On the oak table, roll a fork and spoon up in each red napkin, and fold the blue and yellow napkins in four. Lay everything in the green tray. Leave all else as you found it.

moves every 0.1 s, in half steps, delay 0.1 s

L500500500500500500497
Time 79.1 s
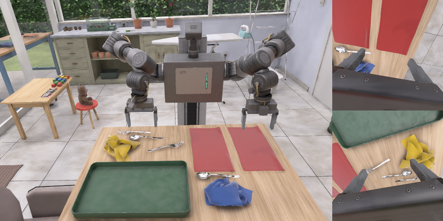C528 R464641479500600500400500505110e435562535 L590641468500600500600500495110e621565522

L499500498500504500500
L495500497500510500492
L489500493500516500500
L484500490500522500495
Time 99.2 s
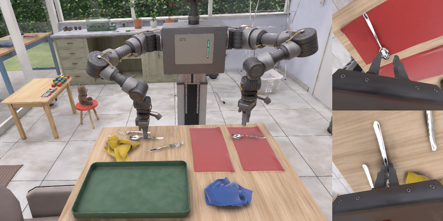C528 R461686520500600500498500400007e411582526 L591660508500600500438500421030e644562513

hold
hold
R500500500500500500505
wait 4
R504482499
R510464500
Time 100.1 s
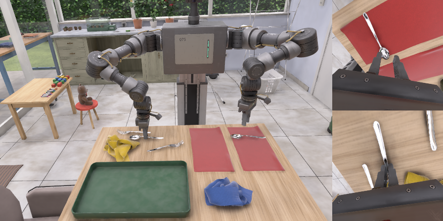C528 R461686520500600500498500400006e411582526 L591660508500600500438500421030e644562513

R517448499
R523448499
R534458498
R544472497
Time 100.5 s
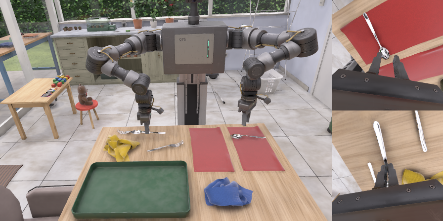C528 R465677520500600500498500400006e412576525 L591660508500600500438500421030e644562513

R559480496e556482461
R569484495
R579486495
R584490495
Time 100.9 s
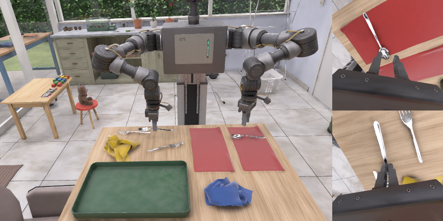C528 R477673520500600500498500400006e423573519 L591660508500600500438500421030e644562513

R589492494
R590494493
R585496492
R586498494e583498475
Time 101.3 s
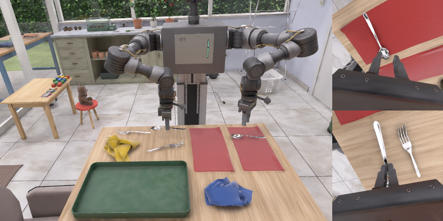C528 R494671518500600500498500400006e439573511 L591660508500600500438500421030e644562513

R583500494e584498480
R583500494
R586504494
R589506494
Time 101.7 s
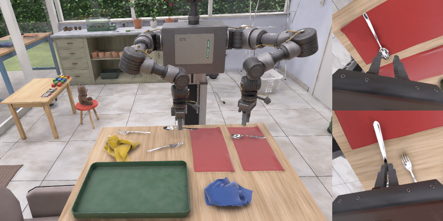C528 R510671518500600500498500400006e456573508 L591660508500600500438500421030e644562513

R589510494
R586512494
R580514493
R573516494e570512507
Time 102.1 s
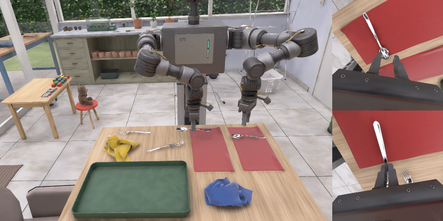C528 R528674517500600500498500400006e473576507 L591660508500600500438500421030e644562513

R561518496
R551522496
R537532498
R524542498
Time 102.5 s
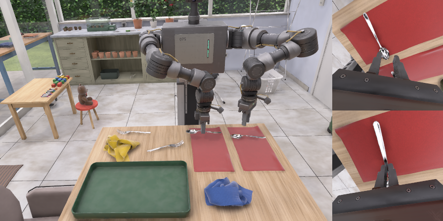C528 R540677516500600500498500400006e485579509 L591660508500600500438500421030e644562513

R513542500
R507532499
R504518499
hold
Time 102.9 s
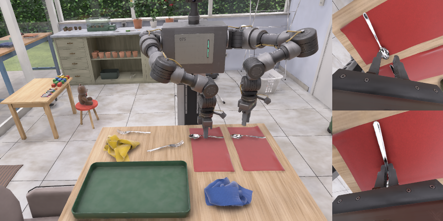C528 R543685516500600500498500400006e490585510 L591660508500600500438500421030e644562513

hold
hold
R498500501500500500524
hold
hold
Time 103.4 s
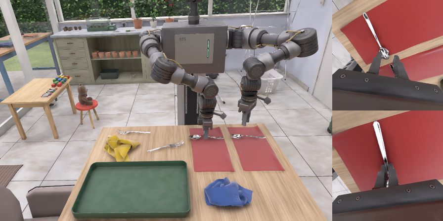C528 R543685516500600500498500400010e490586511 L591660508500600500438500421030e644562513

hold
hold
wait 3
R497484500 L494500499500506500500
R493468501 L486500499498512501500
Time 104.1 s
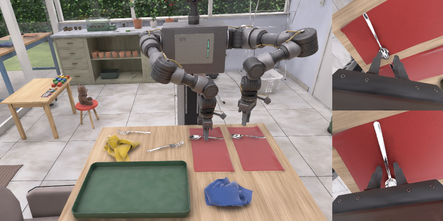C528 R543685516500600500498500400030e490586511 L591660508500600500438500421030e644562513

R487452503 L476500496498520501500
R482448507 L472498495498526501500
R478452508e478458492 L468498493498530501500
R472464507 L464500494498532501500
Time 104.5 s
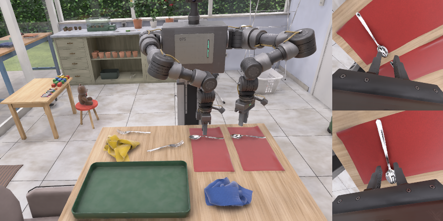C528 R540676517500600500498500400030e487581509 L586660507499600499427499431030e641562511

R465476508 L462500495498532501500
R459482510 L461500493498532501500
R451488512 L459500495498534501500
R447490515 L459500495497534503500e464494488
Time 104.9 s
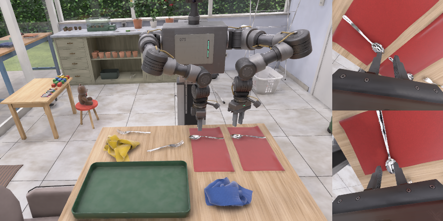C528 R533671518500600500498500400030e481575508 L579660506498600499414498449030e634562508

R442490514 L458500496497534503500
R437490515 L459498495498532501500
R432490515 L456498494498532501500
R430492516 L456500494498532501500
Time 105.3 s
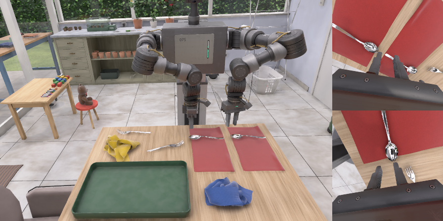C528 R521669521500600500498500400030e470574507 L571660505497600498405496470030e627561506

R426492517e437486505 L455500496498532501500
R426494517 L455500496500532503500
R426494517 L452500495498532504500
R426498517 L453502497497532503500
